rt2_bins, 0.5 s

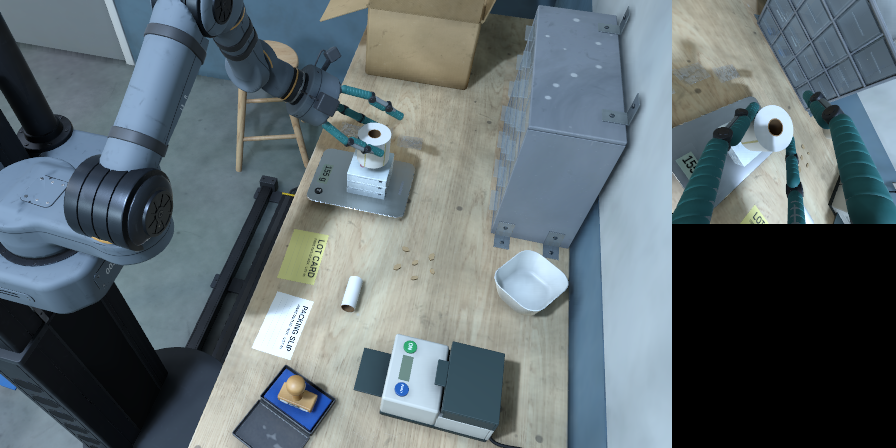R 471 457 175, 77 29 -58, 54 19 82, 78. Camera 604 -376 928, -17 60 -78, 96 26 0

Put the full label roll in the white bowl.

0 130 126 133 128 128 128 176
